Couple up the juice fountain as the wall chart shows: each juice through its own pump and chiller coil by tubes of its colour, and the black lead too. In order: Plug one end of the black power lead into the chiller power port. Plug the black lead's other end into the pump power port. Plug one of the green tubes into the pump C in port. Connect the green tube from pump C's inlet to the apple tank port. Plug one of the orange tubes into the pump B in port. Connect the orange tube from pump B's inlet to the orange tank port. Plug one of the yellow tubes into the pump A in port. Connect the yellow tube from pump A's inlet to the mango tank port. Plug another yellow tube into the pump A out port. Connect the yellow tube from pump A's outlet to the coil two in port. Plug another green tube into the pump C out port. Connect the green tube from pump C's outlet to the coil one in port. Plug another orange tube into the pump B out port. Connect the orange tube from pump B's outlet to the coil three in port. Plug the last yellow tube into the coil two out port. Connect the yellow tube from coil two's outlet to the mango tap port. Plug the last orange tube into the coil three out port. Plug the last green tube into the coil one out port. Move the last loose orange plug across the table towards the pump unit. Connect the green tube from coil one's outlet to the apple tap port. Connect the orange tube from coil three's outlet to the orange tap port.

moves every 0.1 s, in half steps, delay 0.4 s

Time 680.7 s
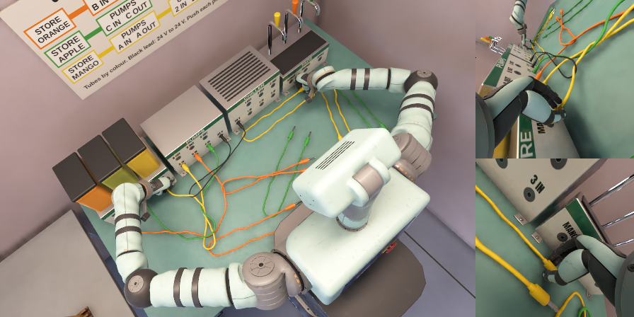C567 R537774438506599510439496579020t513523604i518555605m504555605e619719397 L408766334490599514422501437012t513473604i518449605m503449605e419706251

L495502506t501491497i500506497m501505498
L491502508t503474489i498516491m501510495
L488502511t505462478i497525484m501515492
L487500515t505460474i496527482m500516491
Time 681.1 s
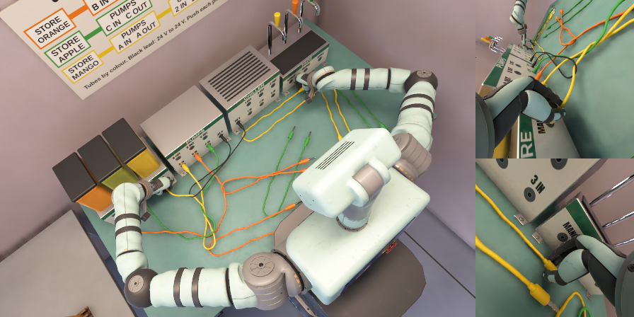C567 R537775438506599510439496579020t513523604i518555605m503555605e619719397 L408766334490599514422501437008t513473605i518454606m503450606e419706252

L486500517t504461475i495527483m499516492
L486500517
Rm501513500 L488500514
hold
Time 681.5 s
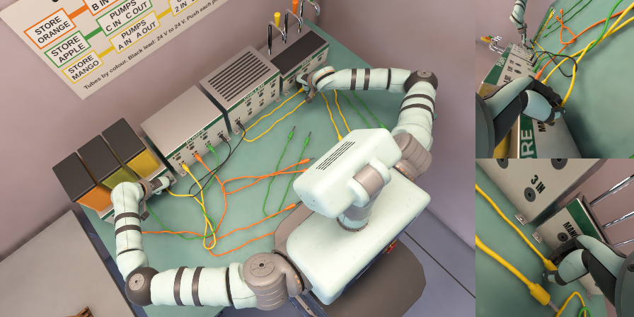C567 R537775437506599509439496579020t513523604i518555605m503556605e619719397 L407766335490599513422501437003t515469604i519456605m506451605e419707253

hold
Rm501512501
R493502505
R498500499
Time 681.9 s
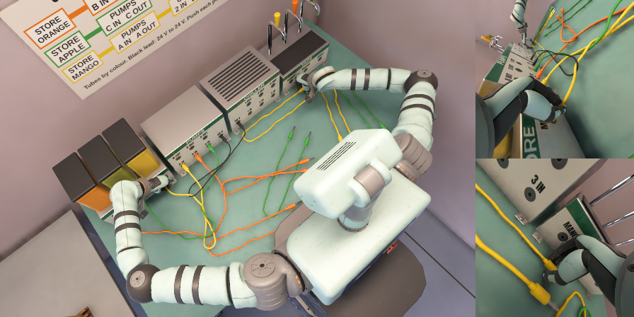C567 R537775437506599509439496579021t513523604i518555605m503556605e619719397 L407766336491599513422501437003t517469604i519455606m508451605e419707255

R500500497m500510501
R497502500 L491500511
hold
Rm500503500
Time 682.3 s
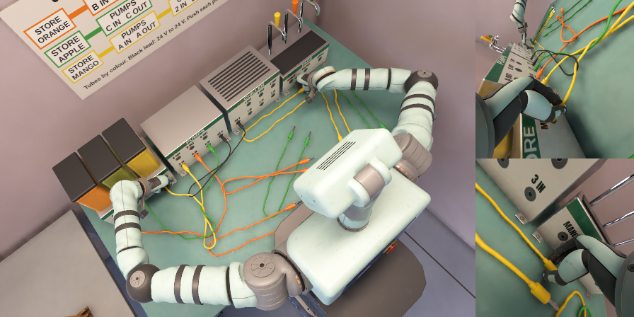C567 R537775437506599509439497579022t513523604i518555605m504559605e619719397 L406766336491599513422501437003t517469604i519455606m508451605e419707255

Rm500502500
Rm500501500
Rm500499500
R499502502t500504500i500496500m500495499 L492500509t501465478i497526485m496515492
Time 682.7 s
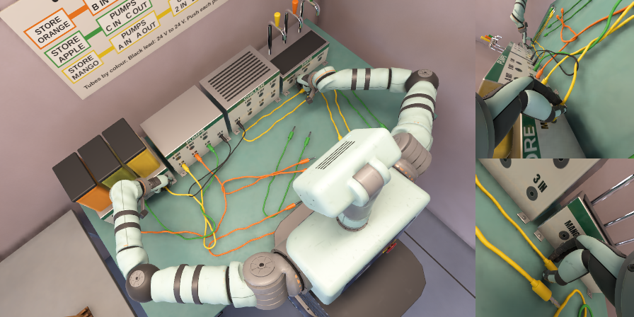C567 R537775437507599508438498579024t513523604i518555605m503564606e619719397 L406766336491599513422501437003t518469604i519455606m508451605e419707255

R501502498m500494499 L496500505t498480491i498512493m496508496
Ri500495500m500494499 L497500503t495500499i499496499m496499499
R501498498t500503500i500495500m500495500 Lt495508501i500490500m497494500
Rt500499500i501500500m500495500 Lt494509501i500490500m499494500
Rt500498500i500501500m500495500 Lt493509501i500491500m499494500
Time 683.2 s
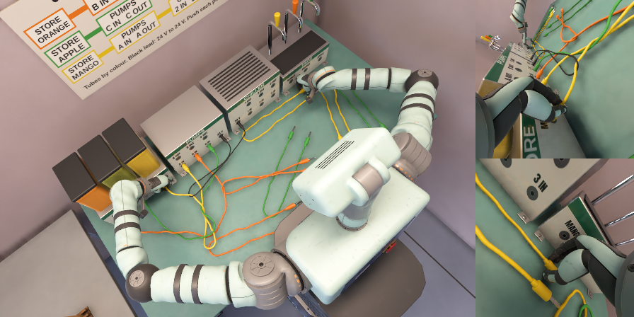C567 R537775436507599508438498579020t513524604i518554605m503560606e619719397 L406766336491599513422501437003t518469604i518455606m508451605e419707254

Rm500495500 L503490500i500497500m499498500
Rm500495500 L505478494t500501500i500501500m499500500
R504494495m500495500 L513464485t501499500
R506484492m500495500 L522446474498500499500t501498500e500460469
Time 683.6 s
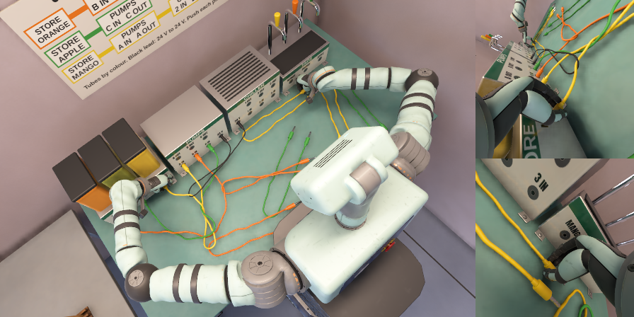C567 R538775437507599507438499578015t513525604i518551605m503554605e620718397 L406767337491599513422501437018t514476604i518445605m504445605e419707254

R515468482i500499500m500499500 L533436460
R529452465t500508498i500494498m500499498 L545436446497500497500
R534440450500498500500t501516496i500490497m500497498 L547438440
R527436439498494499500t501519494i499488496m501494497 L545444443497500495500
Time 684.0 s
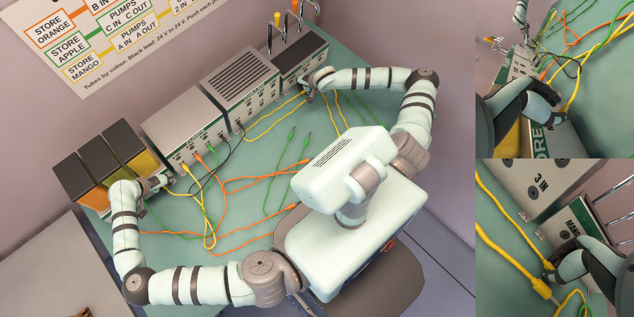C567 R538775436507599507438499578014t513523604i518552606m503548606e620718397 L408761335490599513423501437021t512478605i518445605m503444605e419705252

R502450439498484499500 L537456455
R463474441498474499500t501517494i499488496m501492497 L524470471497500497500
R438488443498466499500 L513484485
R432494444500464500500
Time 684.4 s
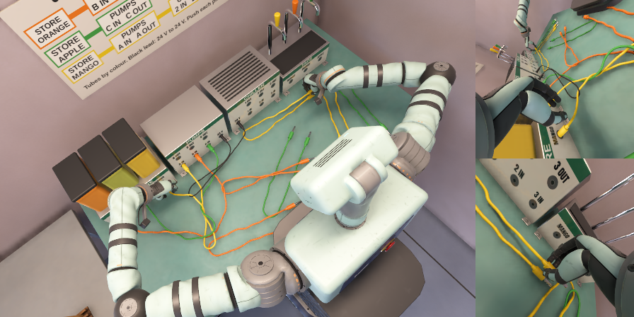C567 R544764427507599508437498578010t513526604i518549605m503548605e627709394 L417747323491599512423500436020t512477605i518445605m503444605e421694239

R434494442499464502500
R435492441499464502500
R435492441500464500500
R434492442500464500500 L501496498
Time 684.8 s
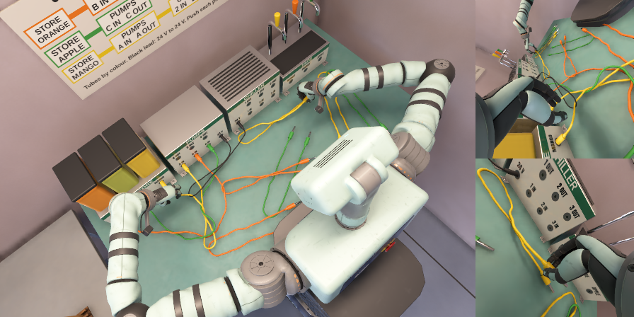C567 R537759416507599509424499565009t513527604i517549605m504548605e625707395 L421742318492599510423500436020t512477605i518445605m503444605e424689232

R432492444500464500500
R434492445499464502500
R435492443499464502500
R436492442502464501500
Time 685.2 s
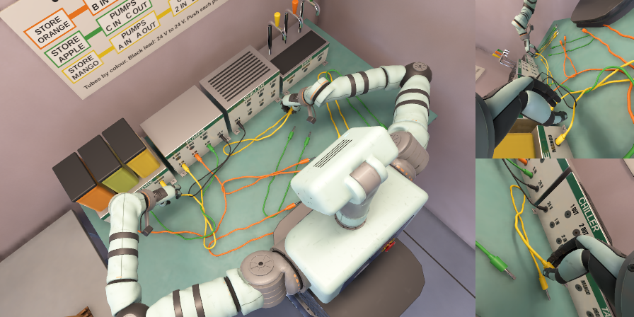C567 R519758402504599511408500538009t513526604i517549605m504548605e614715400 L421742318493599510423501436020t512477605i518445605m503444605e424689232

R435494443502464501500
R434494442499464502500
R434492445499464502500
R435492443499464502500
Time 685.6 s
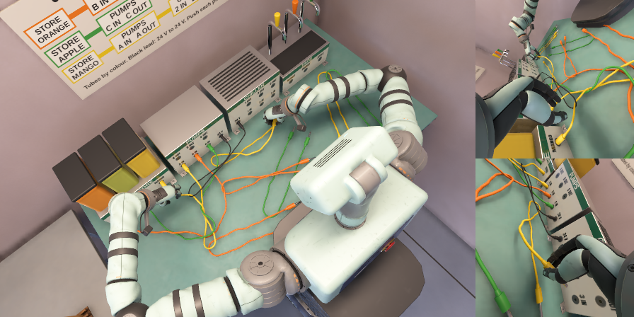C567 R504757389501599511401500511009t513526604i517549605m504548605e599720403 L421742318493599510423501436020t512477605i518445605m503444605e424689232

R435492443500466503500
R435492443502466501500
R435492443500464500500
R435492443499464502500
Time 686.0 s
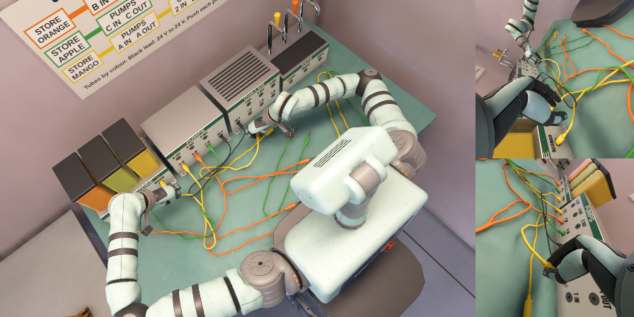C567 R489756377498599511401500483009t513526604i517549605m504548605e582723404 L421742318493599510423501436020t512477605i518445605m503444605e424689232

R438492446500466503500
R444494451500470503500
R457494461500476503500
R474494475500484503500
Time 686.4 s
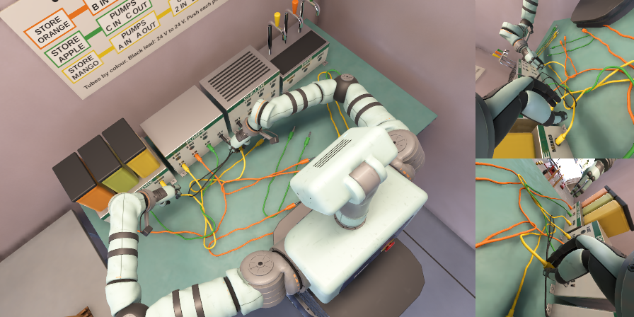C567 R475755366495599511408500460009t513526604i517549605m504548605e564724400 L421742318493599510423501436020t512477605i518445605m503444605e424688231

R487496487499492502500
R497496495
Rt503518493i500490495
hold
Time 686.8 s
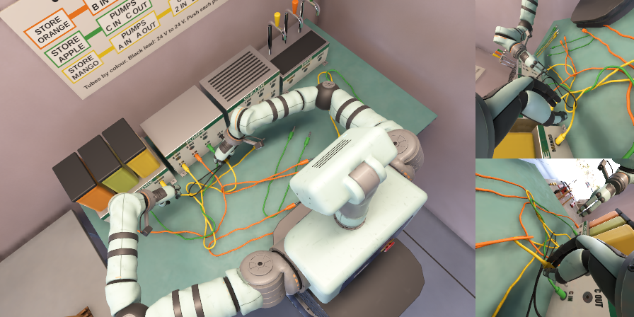C567 R461754354492599509421499438009t513526604i517548605m504548606e549723394 L421742318493599510423501436020t512477605i518445605m503444605e424688231

hold
hold
hold
R503498503 L505494497
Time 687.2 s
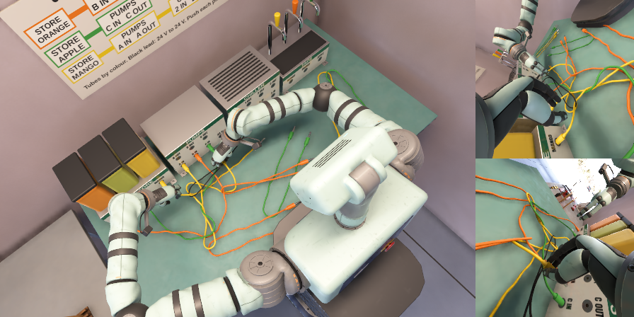C567 R460754353492599509423499437009t513527604i518548605m504548606e547723393 L421742318493599510423501436020t512477605i518445605m503444605e424688231

hold
R504496501 L504494498
hold
hold
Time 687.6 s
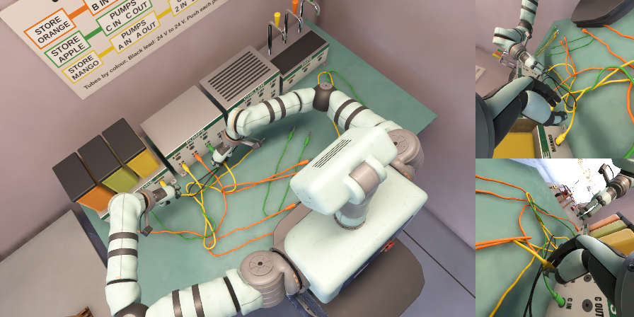C567 R460754353491599509422499437009t513527604i518549605m504548606e547723393 L421742318493599510423501436020t512477605i518445605m503444605e424688231

hold
B500507500
B500521500
B500535500
Rt501517494i499490496m500492495 B500546500
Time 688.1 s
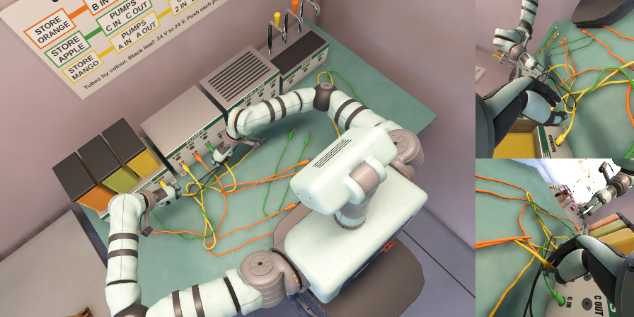C567 R460754354491599509422499437009t514527604i518549605m504548606e547723393 L422742317493599510423501436020t512477605i518445605m503444605e424688231

B500549500
B500545499
L507496504 B499535499
B499520500
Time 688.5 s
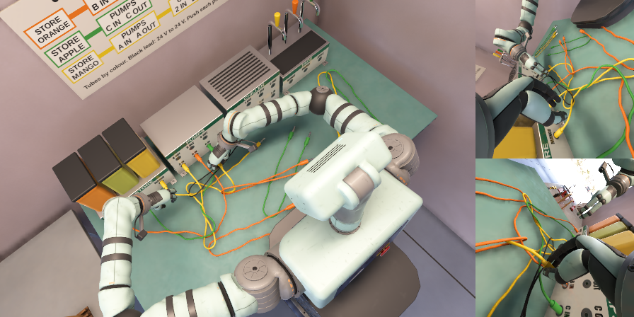C567 R455754349491599508422498437009t513527604i518549605m504548606e541723387 L416741313492599509423500436020t512477605i518445605m503444605e417688225

hold
hold
hold
hold
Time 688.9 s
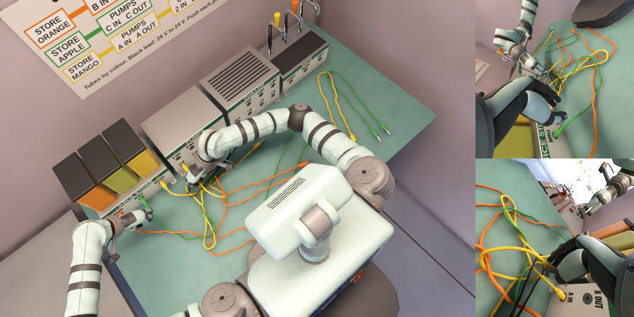C567 R438754335492599509422499437009t513527604i518549605m504548605e526723375 L399742299493599510423501436020t512477605i518445605m503444605e403688213

hold
hold
hold
hold
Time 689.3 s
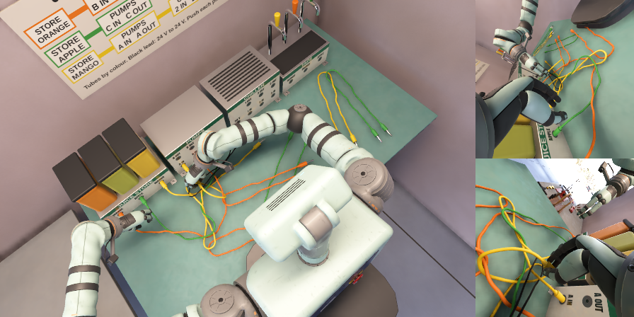C567 R439754335491599509422499437009t513527604i518549605m504548605e525723374 L400741299492599510423500436020t512477605i518445605m503444605e401688212

hold
hold
hold
R498490509
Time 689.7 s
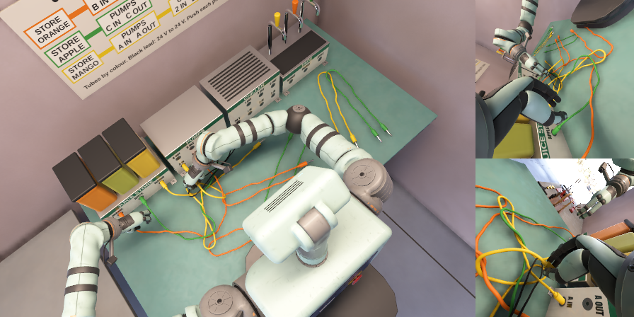C567 R438754335492599509422499437009t513527604i518549605m504548605e525723374 L399742298493599510423501436020t512477605i518445605m503444605e401688212

R492484519
R482478532t503517494m500492496
R474478541
R476486538
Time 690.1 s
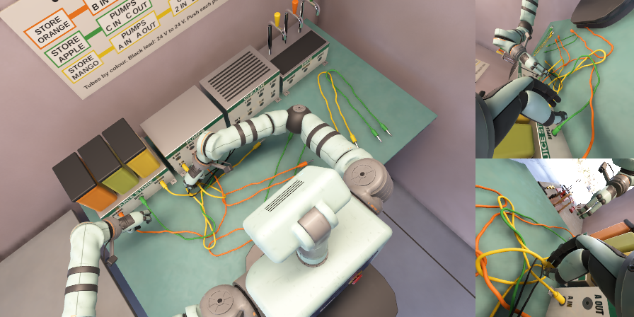C567 R438754335492599509422499437009t513527604i518549605m504548605e525723374 L399742298493599510423501436020t512477605i518445605m503444605e402688212

R484492526
R493496512
hold
hold
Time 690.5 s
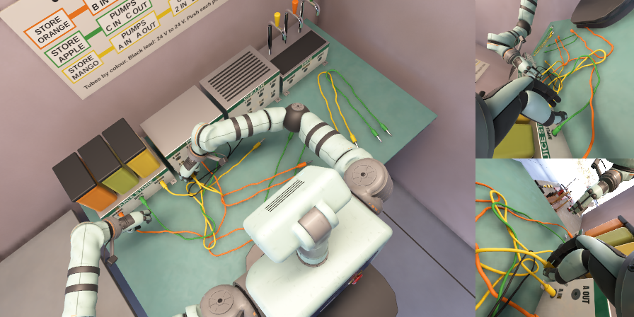C567 R434750341492599508422499437009t513527604i518549605m504548605e523720373 L399742298493599510423501436020t512477605i518445605m503444605e402688212

hold
hold
hold
R501496498
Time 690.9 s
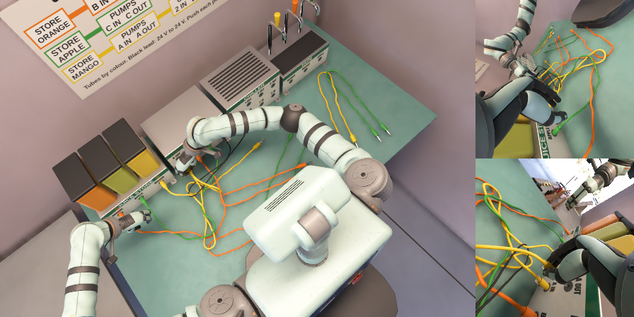C567 R431750345492599509422499437009t513527604i518549605m504548605e521719373 L399742298493599510423501436020t512477605i518445605m503444605e402688212

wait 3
R499498502495496496500
R496496505489492491500
R494496508485490487500
R491496508480488486500
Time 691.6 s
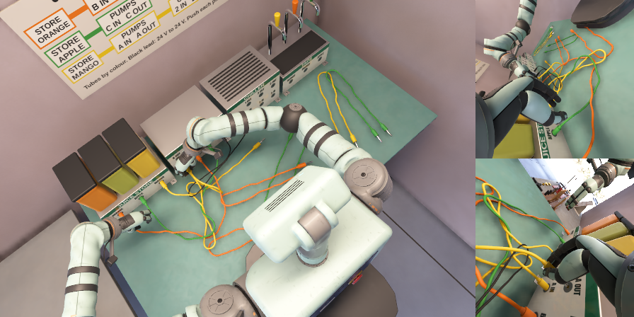C567 R431750345491599509422499437009t513527604i518549605m504548605e521719373 L399742298493599510423501436020t512477605i518445605m503444605e402688212

R490496512485490490500
R490496515494496495500
R491496514
R493496512
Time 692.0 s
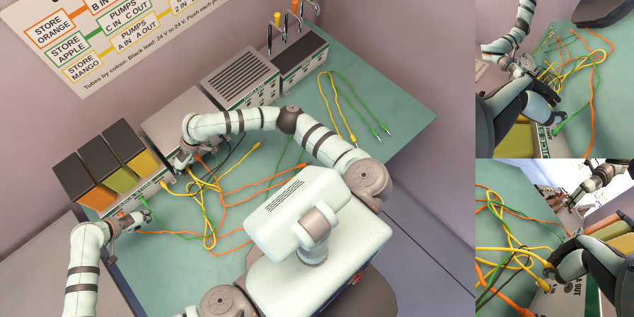C567 R430750346498600501426499433009t513527604i518549605m504548605e518718371 L399742298493599510423501436020t512477605i518445605m503444605e402688212

R496496507
hold
hold
R501498506t502522491i499487495m500490495
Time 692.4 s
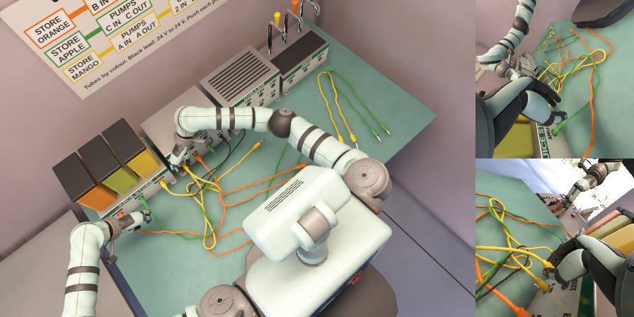C567 R427750348503600494429498430009t514527604i518549605m504548605e513716367 L399742298493599510423501436020t512477605i518445605m503444605e402688212

R497498510t504534483i498479490m500486493
R494498513t505538477i498475487m500484491
R492498516t505539477i497475486m501483491
R489496517t505539476i497475486
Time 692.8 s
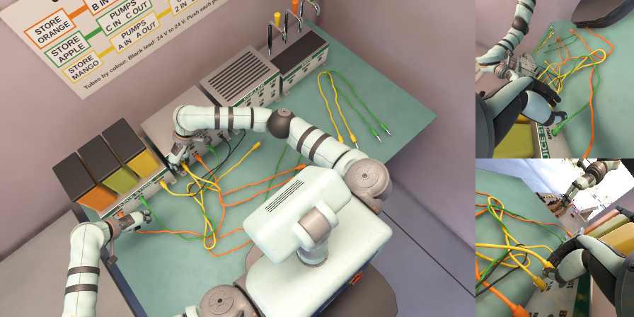C567 R427749349503600494429498430009t514527604i518549605m504548605e512716366 L399742298493599510423501436020t512477605i518445605m503444605e402688212

R489498519t503538477
R488504521t500534479i497478488m502485492
R489512519t499529483i498482490m502488494
Rt498522487i498480489m501493497
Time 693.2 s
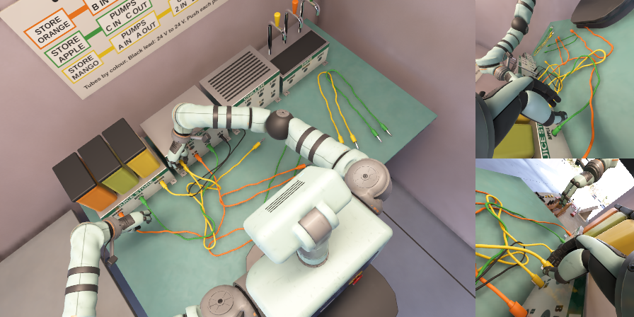C567 R425749351503600494429498430007t516529604i518548605m504547605e510715365 L399742298493599510423501436020t512477605i518445605m503444605e402688212

Rt499515492i498480491m500500502
Rt498511495i498482492m500502502
R501504508t498507497i499484493m500502502
Rt498509496i498483493
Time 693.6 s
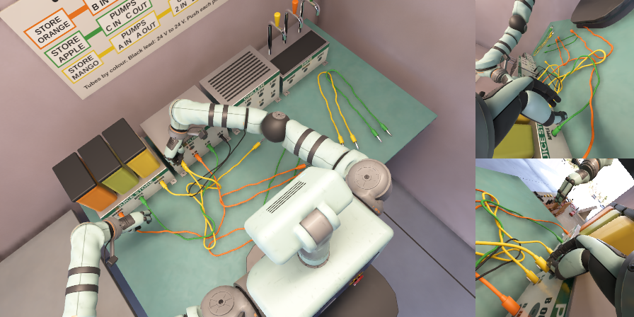C567 R423749354503600494429497429000t518542599i518546604m504534598e507712362 L399742298493599510423501436020t512477605i518445605m503444605e401688212

Rt498510495i497482492m500501501
hold
R503506505t498503499i495488495m500506503
Rt498489504i498500499m500513504
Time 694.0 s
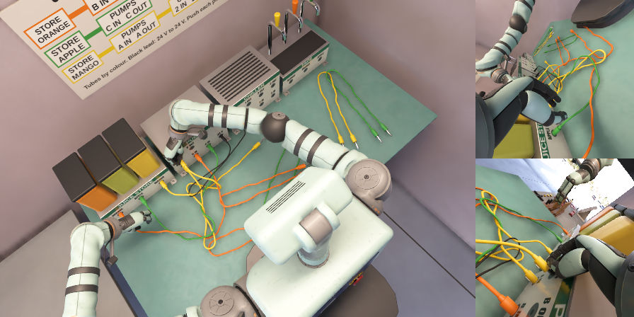C567 R422749354502600494429497429000t518543599i519547605m504534600e507713362 L399742298493599510423501436020t512477605i518445605m503444605e401688212

R503504505498500496500t498480505i500508500m499517504
Rt498478505i500508500m499522505
R505506504t497475506i500506500m499519504
Rt497472506m499514502
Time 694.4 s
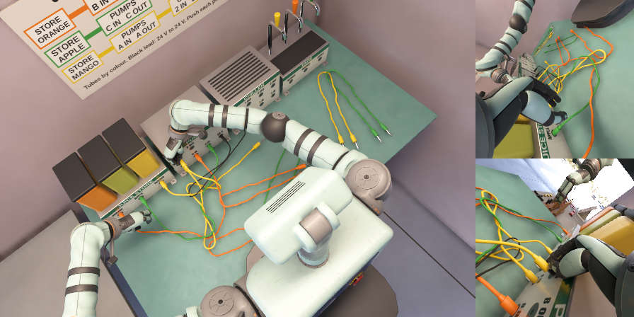C567 R422749354502600494429497429000t515544599i518547606m504535601e507713362 L399742298493599510423501436020t512477605i518445605m503444605e401688212

R512504502501502498500t497470506
R519502495503504503500t497467506m500504500
R525504492508506506500t498465505m500497499
R529506487512508507500t499464504m500494499
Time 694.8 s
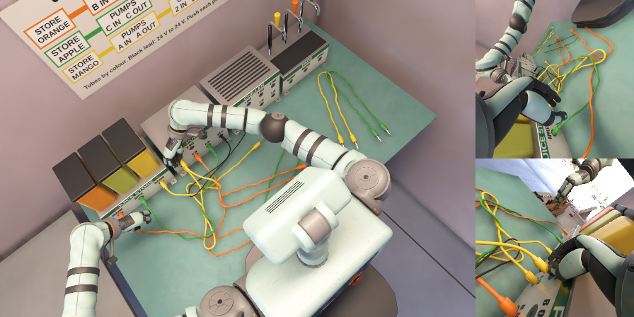C567 R422748353503600494429497429003t515540599i518555606m504556605e506712362 L399742298493599510423501436020t512477605i518445605m503444605e401688212

R530510486515510510500t501463504
R523502482515508513500t501500501
R515502482511506509500t501516500m500498500
R510504488505504507500t501519499
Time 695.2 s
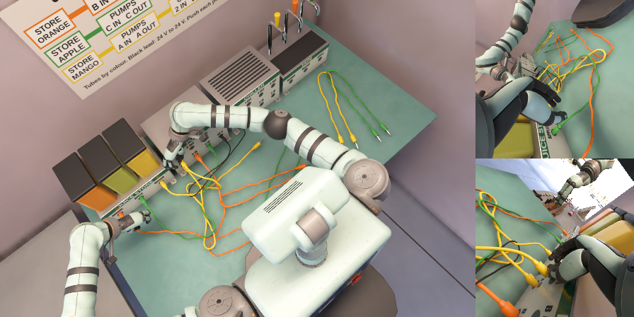C567 R423747351500600497428498431013t511534601i518556606m503562606e511714366 L399742298493599510423501436020t512477605i518445605m503444605e401688212

R507504495t501512499
R504500498t500506499
R503498500500500500500
R503496500
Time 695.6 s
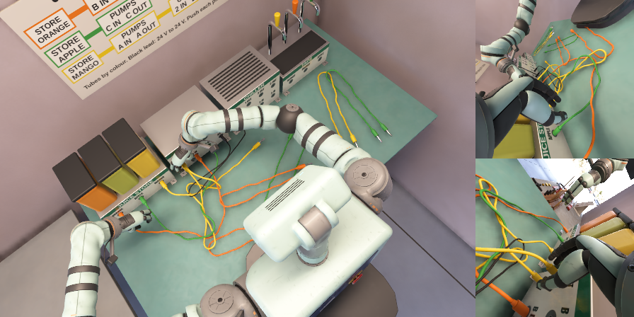C567 R428749349493599507424499435038t512506606i518556606m503557605e519718371 L399742298493599510423501436020t512477605i518445605m503444605e402688212

Rt500502500i500496500m500498500
R503496500501500498500t500504500i500494500m500495500
Rt500504500i500494500
R500498500t500505500i500493500m500495500
Rt500504500i500493500m500495500
